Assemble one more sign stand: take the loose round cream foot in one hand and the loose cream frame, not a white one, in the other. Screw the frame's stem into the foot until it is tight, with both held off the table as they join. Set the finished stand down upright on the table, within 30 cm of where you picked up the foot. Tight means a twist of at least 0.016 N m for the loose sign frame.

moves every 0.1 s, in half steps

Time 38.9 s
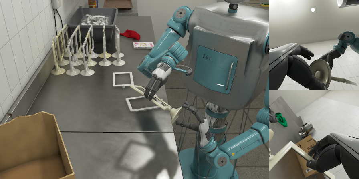C532 R519637459456584467465450421009t515534624i524558625m506558625e521650547 L550654453417475550488595528096t515512623i521394624m504394625e646665462

L502498500588526446500
L500498498586524449500
L500498498586524449500
L500500500584526449500
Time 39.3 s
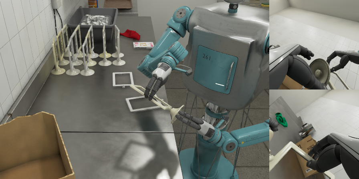C532 R519637459456584467465450421009t514534624i524558625m506558625e521650547 L550653452417475549529556578096t515512623i521394624m504394625e664666465

L500500500574522455500
L498500500559516464500
L498502500533510479500
L500502500
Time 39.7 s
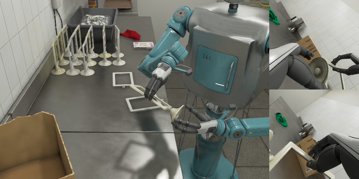C532 R519637459456584467465450421009t514534624i524558625m506558625e521650547 L550653453417475549551501586096t515512623i521394624m504394625e672663463

hold
hold
L490504496500504506500
L482508495500510508500
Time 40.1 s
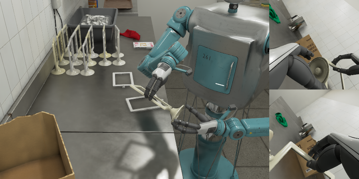C532 R519637459456584467465450421009t514534624i524558625m506558625e521650547 L550654452418473550552499585096t515512623i521394624m504394625e671662461

L478504499500508506500
L480496507
L488494508
L496498504
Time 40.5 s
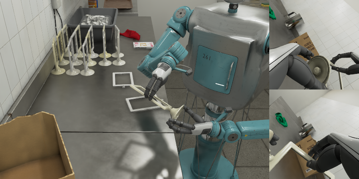C532 R519637459456584467465450421009t514534624i524558625m506558625e521650547 L546653453420471553555501583096t515512623i521394624m504394625e667662458

hold
hold
Lt500498501i500507502m500503500
Lt500496501i500510501m500505500
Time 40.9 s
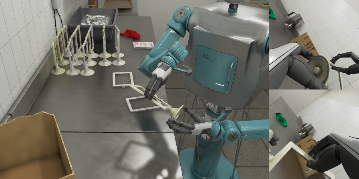C532 R519637459456584467465450421009t514534624i524558625m506558625e521650547 L546654453420471553555501583096t515512623i521395624m504394625e667662458

Lt500496501
Lt500494501i500505500m500505500
Lt500495501i500505500m500505500
Lt500496500i500506500m500505500
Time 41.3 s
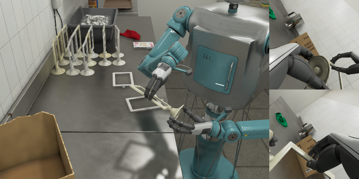C532 R519637459456584467465450421009t514534624i524558625m506558625e521650547 L546654453420471553555501583089t515507624i521405625m504401625e667662458

Lt500501500i500501500m500505500
Lm500505500
Lm500505500
Lm500505500
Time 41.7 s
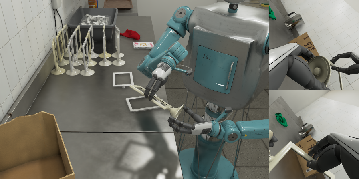C532 R519637459456584467465450421009t514534624i524558625m506558625e521650547 L546654453420471553555501583086t515508624i521406625m504407625e667662458

Lt500501500m500505500
Lm500505500
Lt500497501i500502500m501500500
Lt500492502i500505501m500501500
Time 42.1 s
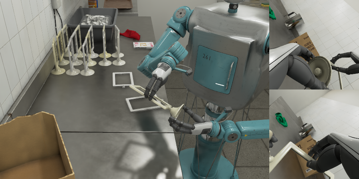C532 R519637459456584467465450421009t514534624i524558625m506558625e521650547 L546654453420471553555501583085t515508624i521407625m504410625e667662458

Lt500488502i500507501m500501500
Lt500488502i500507501m500504500
hold
Lm500505500
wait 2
L500500500478492513500
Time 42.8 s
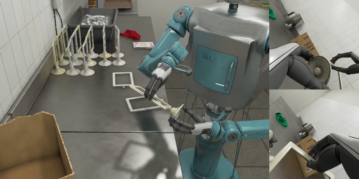C532 R519637459456584467465450421009t514534624i524558625m506558625e521650547 L546654453420471553555501583081t516505625i521408626m504410625e667662458

L500498500453484530500
L500498502434476543500
L500498502422472549500
L500500504416470553500
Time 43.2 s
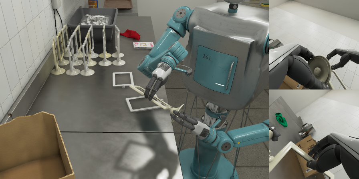C532 R519637459456584467465450421009t514534624i524558625m506558625e521650547 L546653453420473553535551579081t516505625i521409626m504410626e658665462

L502500504412470556500
L502500504412470556500
L500500504414470553500
L500500504414470553500
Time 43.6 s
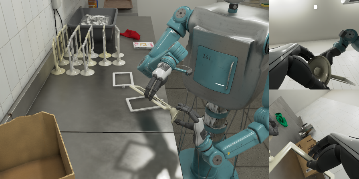C532 R519637459456584467465450421009t514534624i524558625m506558625e521650547 L546654454418475552491594532081t516505625i521409626m504410626e641664461

Rt502517494i499492497 L500500504412472554500
L500502502412472554500
L500502500414472555500
L500502500414470555500
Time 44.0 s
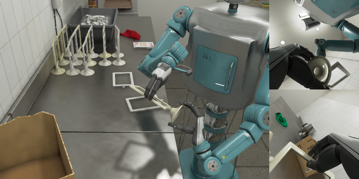C532 R519637459456583467465450421009t514534624i524558625m506558625e521650547 L546654455417474550451577459081t515505625i521409626m504411626e626655453

L498502500412470554500
L498502500412470554500
L498502500412470554500
L498502498412470554500
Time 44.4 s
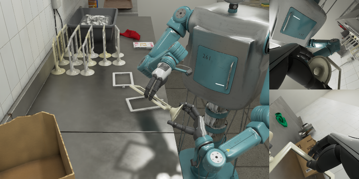C532 R519637459456583467465450421009t514534624i524558625m506558625e521650547 L546655455417473548446523419081t515505625i521409626m504411626e629651446

L498502498414470555500
L498502498414470555500
L498500498414470553500
L498500498414470553500
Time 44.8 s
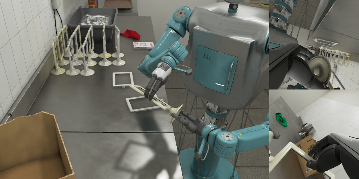C532 R519637459456584467465450421009t514534624i524558625m506558625e521650547 L545655454417471548471450418081t515505625i521409626m504411626e642651442

L498500498414470553500
L498498498414470553500
L500498498414472553500
L498498498414472553500
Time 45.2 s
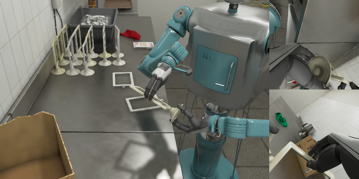C532 R519637459456584467465450421009t514534624i524558625m506558625e521650547 L545655454419469549519406473081t515505625i521409626m504411626e657653444

L498498498414470553500
L498496498414470555500e544528548
L500496498414470555500
L500496498414468555500
